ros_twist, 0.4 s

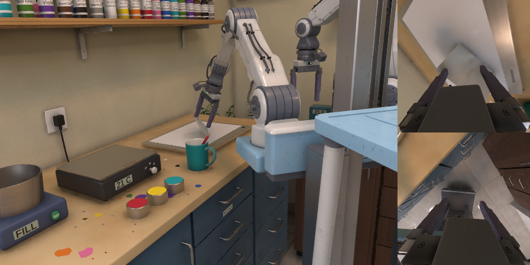R 564 -59 208, 0 0 -100, 0 -100 0, 80. L 849 259 99, 28 27 -92, -86 -36 -37, 80. Camera -524 551 450, 94 -19 -28, -21 -98 -5

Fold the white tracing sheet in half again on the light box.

right_twist: {linear: {x: 0.000, y: 0.000, z: 0.000}, angular: {x: 0.00, y: 0.00, z: 0.00}}
right_gripper: {position: 0.080}
left_twist: {linear: {x: 0.004, y: 0.007, z: 0.011}, angular: {x: 0.05, y: 0.30, z: -0.61}}
left_gripper: {position: 0.080}
